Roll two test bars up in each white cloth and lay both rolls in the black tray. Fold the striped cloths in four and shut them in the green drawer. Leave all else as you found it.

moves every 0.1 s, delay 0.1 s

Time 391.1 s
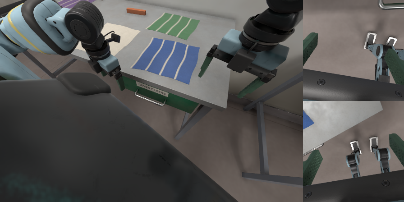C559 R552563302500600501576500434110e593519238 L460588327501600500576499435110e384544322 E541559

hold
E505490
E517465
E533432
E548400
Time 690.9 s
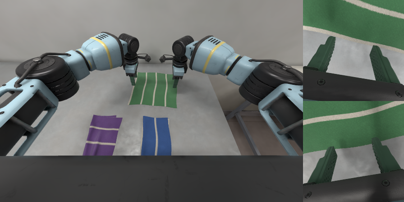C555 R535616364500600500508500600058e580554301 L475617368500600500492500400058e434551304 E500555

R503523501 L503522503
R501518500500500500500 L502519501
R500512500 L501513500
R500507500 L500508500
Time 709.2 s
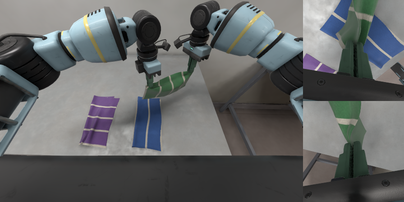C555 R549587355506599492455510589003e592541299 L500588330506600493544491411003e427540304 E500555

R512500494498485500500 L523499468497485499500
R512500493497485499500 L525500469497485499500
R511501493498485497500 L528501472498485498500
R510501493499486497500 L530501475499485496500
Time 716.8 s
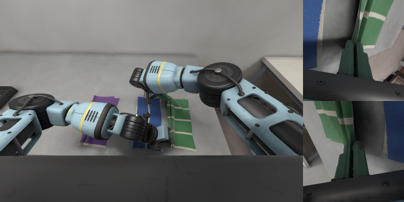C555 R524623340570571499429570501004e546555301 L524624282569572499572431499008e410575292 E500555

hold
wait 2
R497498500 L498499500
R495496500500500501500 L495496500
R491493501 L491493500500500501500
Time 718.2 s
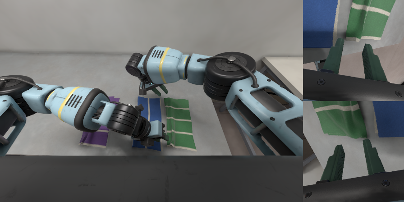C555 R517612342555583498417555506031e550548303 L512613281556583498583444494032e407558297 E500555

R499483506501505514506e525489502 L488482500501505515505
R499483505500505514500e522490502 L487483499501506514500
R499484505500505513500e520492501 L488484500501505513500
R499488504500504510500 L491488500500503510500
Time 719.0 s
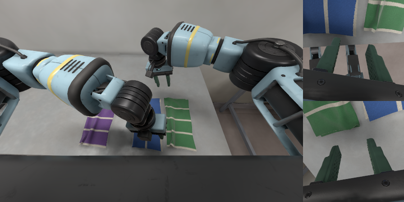C555 R516601345526597496405526518043e565541304 L504601281526597496595474483043e416539301 E500555

hold
hold
R500500500
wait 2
R502500499501501501500 L498500502500501500500
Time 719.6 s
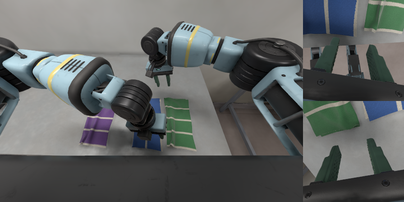C555 R516600345526597496405526518043e565541304 L504601281525597495595474482046e416539301 E500555

R504500498502503501500 L495500504501503501500
R508500496502506502500 L490500509502506502500
R511501494503509503500 L485500513502509503504
R515501493505511504500 L481500516503512504500
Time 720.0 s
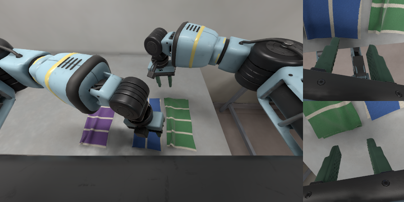C555 R519600344523597497406523525043e569541304 L501601284523597496594477476046e414538301 E500555

R516501492505513505500 L479500518504513505500e487491495
R517500491505514505500 L478499519503514505500
R517500492505514505500 L478499519503514505505
R518501492504514506500 L478500519503514505500
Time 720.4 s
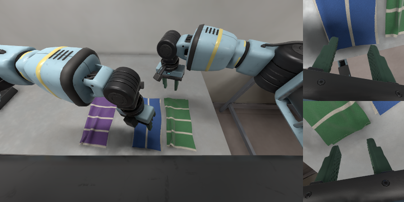C555 R526601341516599501412514545043e582542302 L492602292516599497588484456055e408536299 E500555

R517501492504513506497 L478500520503514505500
R517501491504513506500 L478499519502514505500
R517500491503514506500 L478499519502514505504
R518500492503514506500 L478499519502514505500
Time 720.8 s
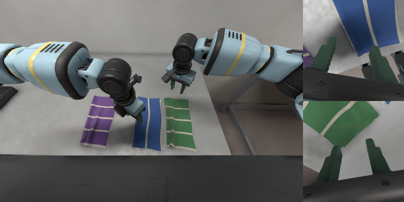C555 R533601337507600505422502562040e595543298 L482601301508600498578492438059e402535296 E500555

R518501492503514505500 L480500519501514505500
R517501490504514505500 L483500520501514504500
R516502489505514504500e524499485 L486501520501514503504e497496499
R516502489506514503500 L490501520501514502500
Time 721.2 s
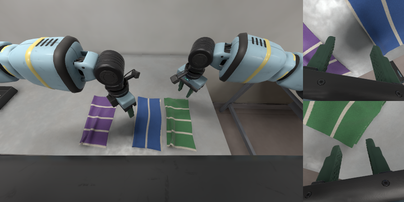C555 R541601333501599511437492577040e607544291 L474601309502600499563498422063e399534294 E500555

R517503488506514502500 L494501521500514501500
R517503488506514502500 L496501521500514500500
R517504488506514503500 L497502520500514500503
R516503487507513503500 L496502520500514500500
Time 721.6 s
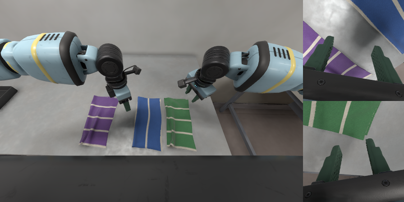C555 R548602328500598520456482588040e617544284 L471602318500600499545499411066e399534294 E500555

R516503487507513503500 L496502520500514500500
R517503488507513503500 L496502521500514500500
R517503488507513504500 L496501521500514500503
R516503487506513505500 L496501521501514500500e504500502
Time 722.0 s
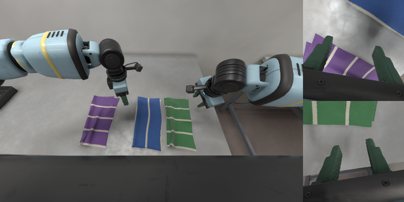C555 R556604322500595531475470592040e625546276 L469603328500600499525499403069e400536295 E500555

R516503487506513505500 L496502520501514500500e506500503
R515503489506512504500 L497502518500512500500e506501503
R512503491505510503500 L498501515500510500500
R508501494504507502500 L498501511500507500500
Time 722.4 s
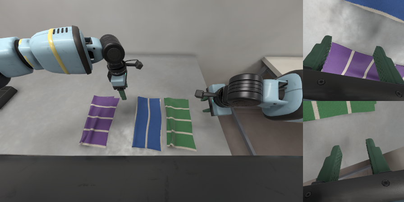C555 R562605317500592540495460592040e633548267 L468603336500600499505499400069e402536296 E500555

R505501496502504502500 L498500507500504500500
R503501498 L499500503500502500500
L500500501
hold
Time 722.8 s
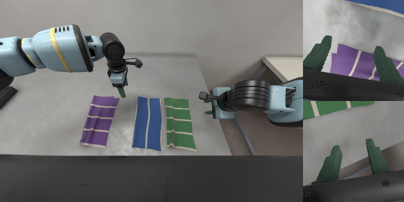C555 R564605316500591542501458591040e635549262 L467603338500600499499499400069e403536297 E500555

hold
B499501500
B494505500
B486510500
B479516500
B472521500
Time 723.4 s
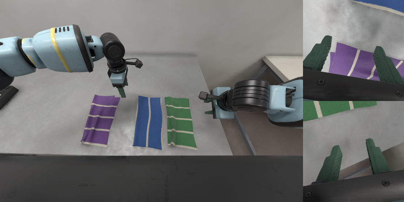C555 R564606315500591542501458591040e635548262 L467603338500600499500499400069e403536296 E500555

B466525499
R499499499 B461528499
B457531499
B454533500
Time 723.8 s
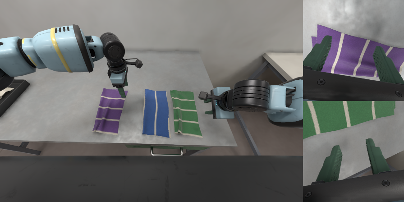C555 R564605316500591542500458591040e635549262 L467603338500600499500499400069e403536296 E500555

B452535500
B451536499
B451537499
B451536499
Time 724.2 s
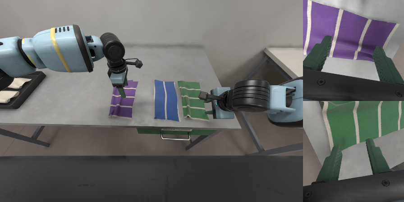C555 R564605316500591542500458591040e635549262 L467603338500600499500499400069e403536297 E500555

B453534499
B457531499
B461528500
B466525500
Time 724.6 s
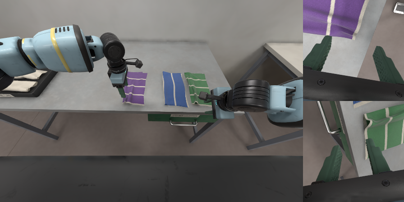C555 R564605316500591542500458591040e635549263 L467603338500600499499499400069e404537297 E500555

B472521500
B478516500
B485511500
B492506500
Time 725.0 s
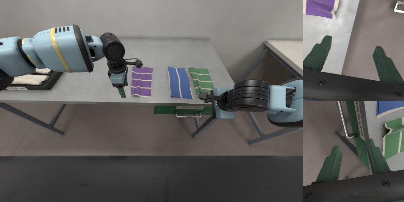C555 R565605316500591542500458591040e636549263 L467603338500600499499499400069e404537297 E500555

hold
hold
hold
hold
